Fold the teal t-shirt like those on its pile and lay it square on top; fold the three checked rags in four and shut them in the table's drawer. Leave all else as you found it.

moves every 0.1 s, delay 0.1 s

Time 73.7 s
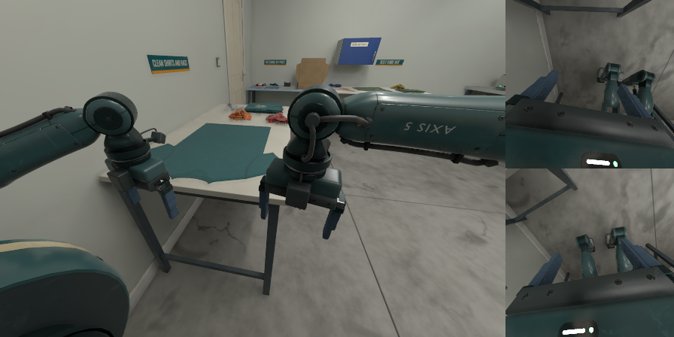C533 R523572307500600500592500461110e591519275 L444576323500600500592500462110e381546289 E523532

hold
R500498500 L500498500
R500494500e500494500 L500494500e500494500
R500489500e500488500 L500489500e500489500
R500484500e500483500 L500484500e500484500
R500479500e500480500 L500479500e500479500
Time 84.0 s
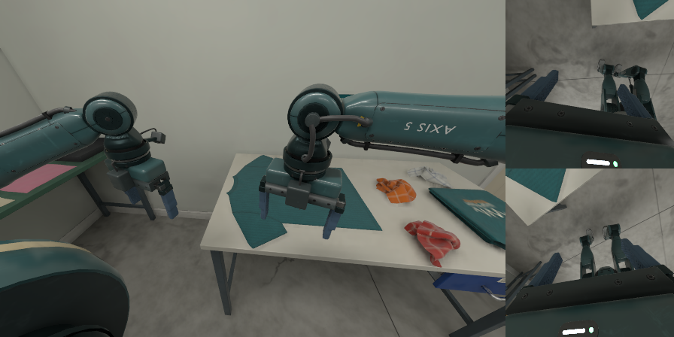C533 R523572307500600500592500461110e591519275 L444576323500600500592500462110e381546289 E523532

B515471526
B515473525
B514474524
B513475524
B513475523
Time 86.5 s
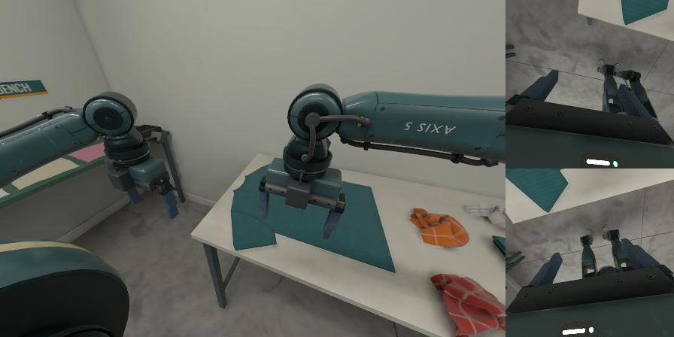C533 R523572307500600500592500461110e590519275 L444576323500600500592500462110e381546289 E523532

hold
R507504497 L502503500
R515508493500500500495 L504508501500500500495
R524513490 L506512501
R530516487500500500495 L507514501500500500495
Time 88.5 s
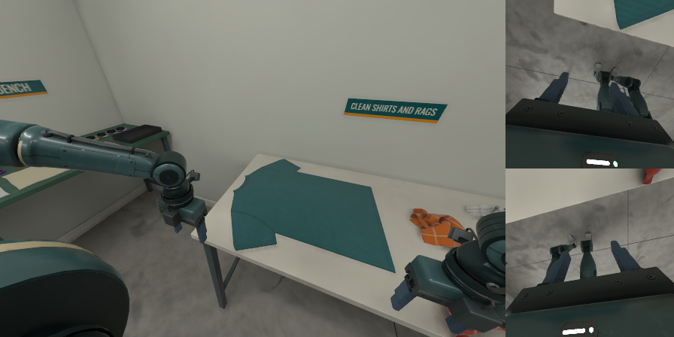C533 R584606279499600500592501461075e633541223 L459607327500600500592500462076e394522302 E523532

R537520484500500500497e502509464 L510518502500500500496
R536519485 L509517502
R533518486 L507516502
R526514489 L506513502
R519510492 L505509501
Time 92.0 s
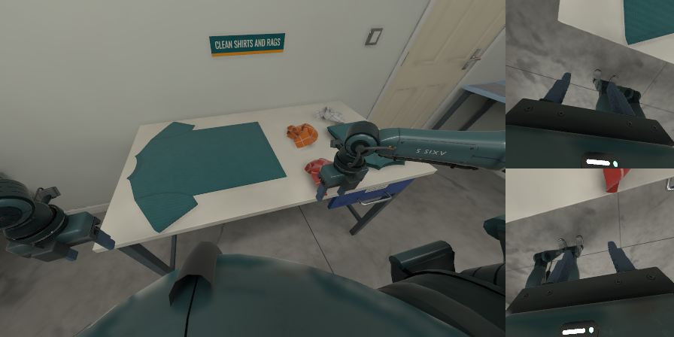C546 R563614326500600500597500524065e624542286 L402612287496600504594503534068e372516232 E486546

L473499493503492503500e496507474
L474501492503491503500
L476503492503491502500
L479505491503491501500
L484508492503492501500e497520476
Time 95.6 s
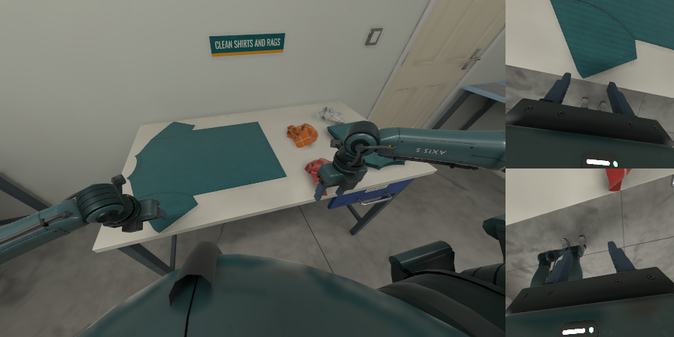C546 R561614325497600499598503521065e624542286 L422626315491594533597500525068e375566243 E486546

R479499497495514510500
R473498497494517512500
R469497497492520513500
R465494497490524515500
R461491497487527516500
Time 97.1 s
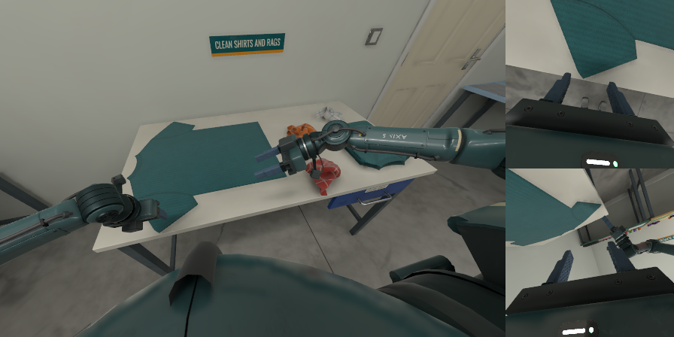C546 R504589337411545501489482402065e616547298 L422626315491594533597500525068e375566243 E486546

R484477544449538523500
R490482547448537525500
R497487553447539527500
R507494558447541528500
R516502559451541527500
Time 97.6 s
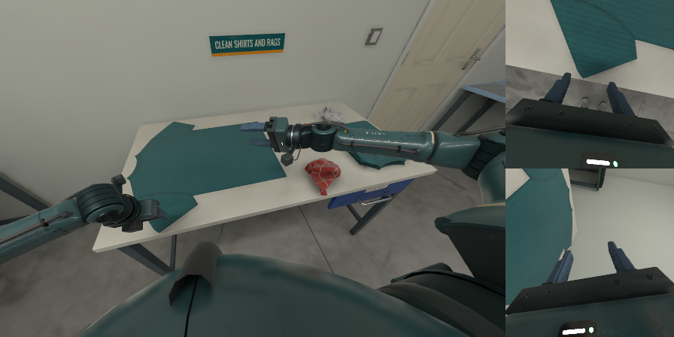C546 R498579362410519540471406480065e611552302 L422626315491594533597500525068e375566243 E486546

R523513554454540524500
R527523546456539522500
R529532534457538520500
R529539522458537518500
R528543509460535515500
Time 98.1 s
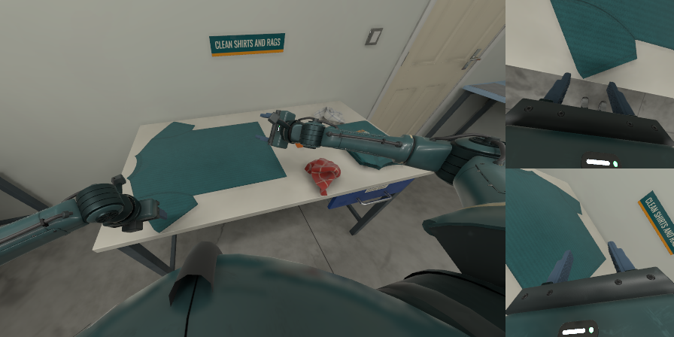C546 R511589386443536574529425559065e606558306 L422626315491594533597500525068e375566243 E486546

R525544499462532513500
R522542490464530511500
R520538484468528508500
R519533481471526505500
R519528480475524503500
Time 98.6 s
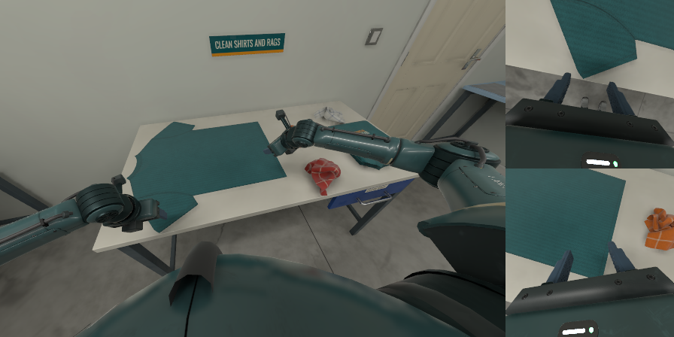C546 R523609383470570564574475562065e602562308 L422626315491594533597500525068e375566243 E486546

R516521481478522502500
R514517482482519501500
R511513483485515500500
R509510485488512500500
R507507488490509500500
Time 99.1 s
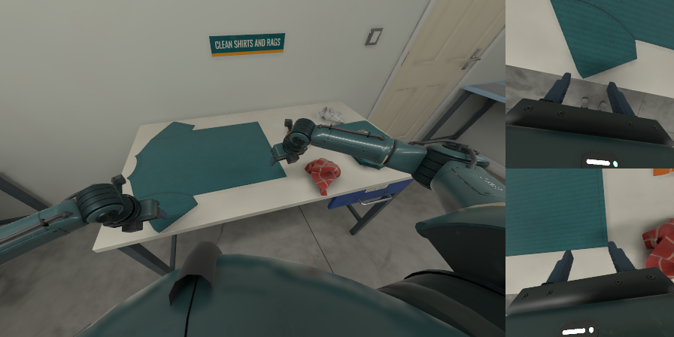C546 R531621372488591540595498533065e600564308 L422626315491594533597500525068e375566243 E486546

R504505492493507499500
R502502496
hold
R501500500500500500500
hold
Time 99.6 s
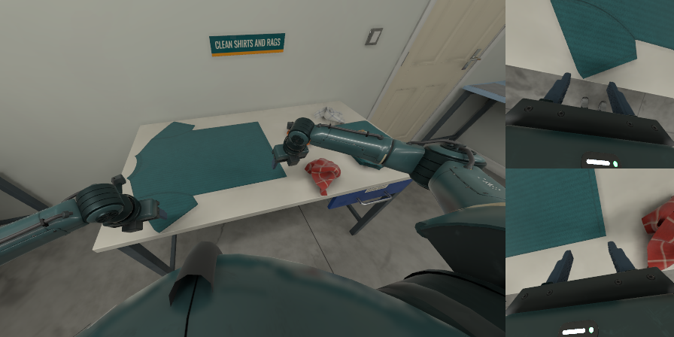C546 R533622369492594533597500525065e599564309 L422626315491594533597500525068e375566243 E486546

hold
R499505502 L500504502500500500496
R499511504500500500495 L499509504500500500492
R499518506 L499515506
R499522508500500500493 L498518507500500500496
R498525510 L498521508
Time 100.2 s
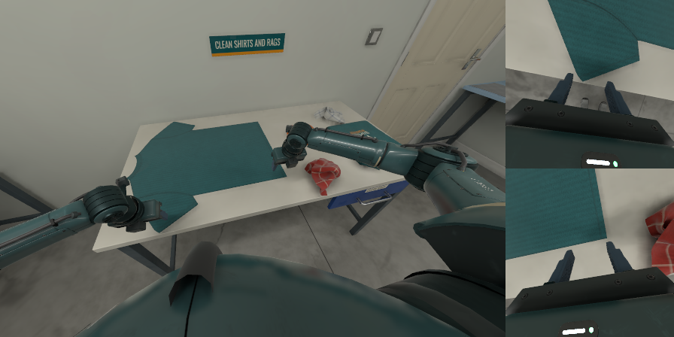C546 R533628371492594533597500524056e598566309 L422631316491594533597500525056e376568244 E486546

R498527511500500500496 L498522509500500500496
R498526510 L498521509
R499524509 L499519508
R499519507 L499516506
R499513505 L499511504
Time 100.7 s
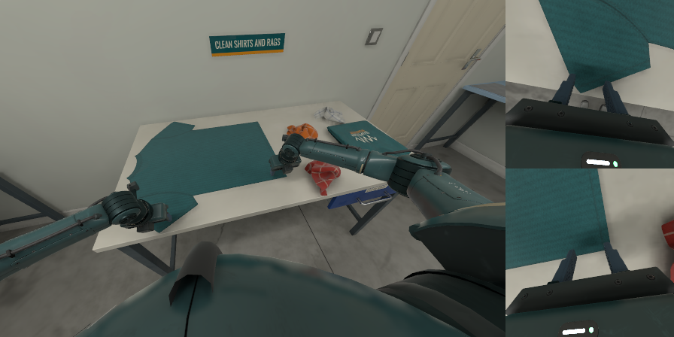C546 R532641376492594533597500525052e592572310 L421642321491594533597500525052e379573246 E486546

R499507503 L499506502
R500502501 L500502501
hold
hold
R500500500
R500502500 L500501500
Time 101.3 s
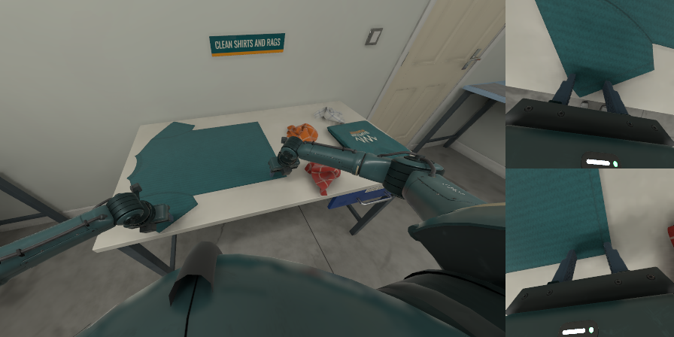C546 R532644377492594533597500525052e590574310 L421644322491594533597500525052e380574247 E486546

R500503500 L500503500
R500503500 L500504500
R500503500 L500504500
R500504500 L500503500
R500504500 L500503500500500500497
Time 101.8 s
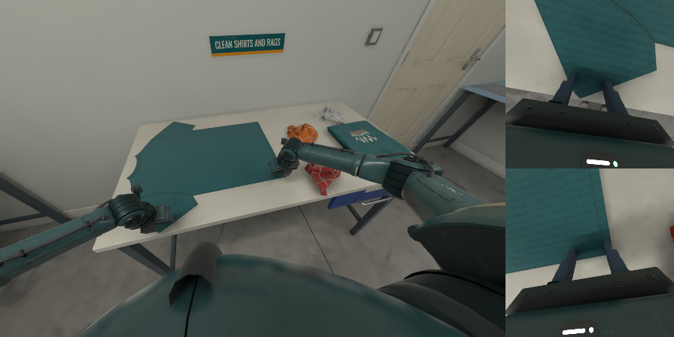C546 R532645377492594533597500525052e590574310 L421646322491594533597500525052e380575247 E486546

R500504500 L500504500500500500508
R500504500 L500504500
R500504500500500500497 L500505500
R500504500500500500508
R500505500500500500490 L500504499
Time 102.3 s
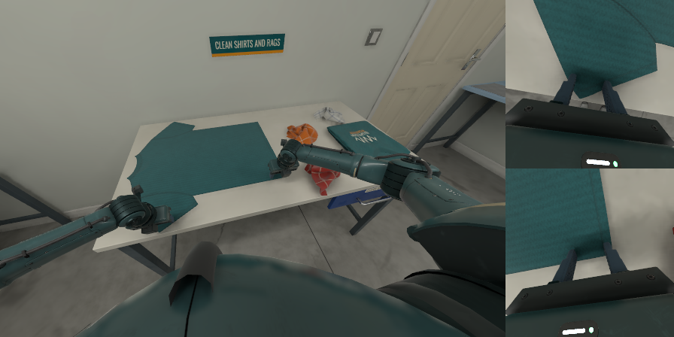C546 R532647378492594534597500525049e589575311 L421646322491594534597500525049e380575247 E486546

hold
hold
R500505499499500501509
hold
hold
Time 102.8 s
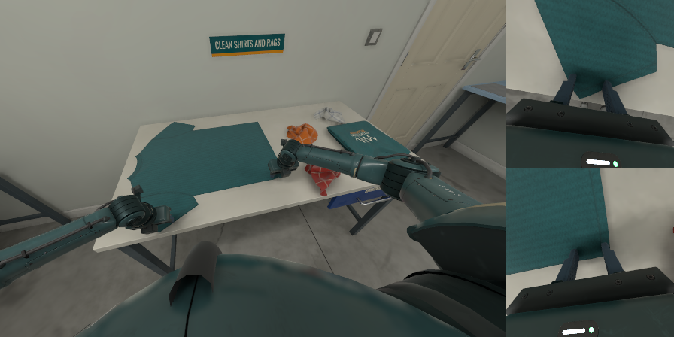C546 R531647378491594534597500525047e589575311 L421646322491594534597500525049e380575247 E486546

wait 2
R501505499499500500493 L500504500499500500493
R500504499 L501504500
R498504498499500500490 L501503500499500500490
R496504498 L501503500499500500494
R497505498499500500495 L501504500500500500496
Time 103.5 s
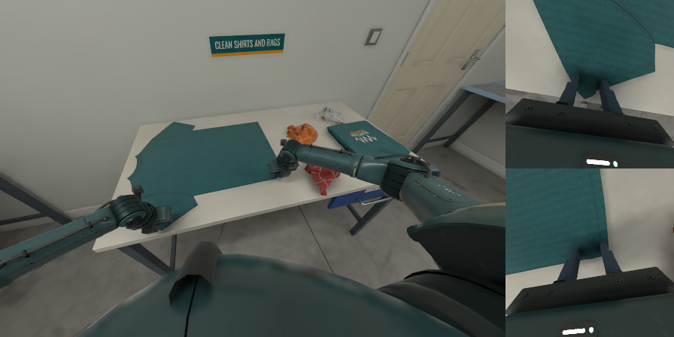C546 R531647378492594534597500525038e589575311 L421646322492594534597500525038e380575247 E486546

R497504498
R497504498499500501493 L501503500499500501490
R496504499 L502504500
R497505499499500500494 L502504500499500500495
R497505498
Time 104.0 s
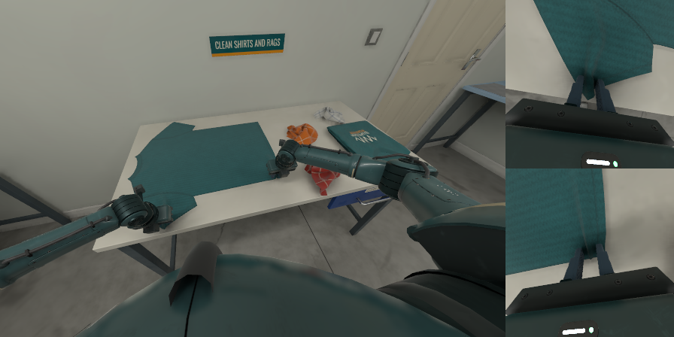C546 R530647377491594534597500525024e588575311 L422646323491594534597500524023e381576248 E486546

R497504498500500500493 L501504499499500500493
R496504498
R497504498499500500494 L501504500499499500494
R496505498499500500494 L502504500499499500494
R497504498
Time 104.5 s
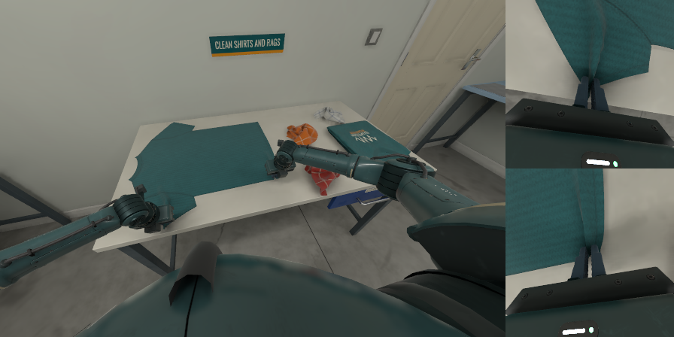C546 R528647377492594534597500525004e587576311 L423646323492594534597499524004e381576249 E486546

hold
R499505499
hold
L501503500
hold
hold
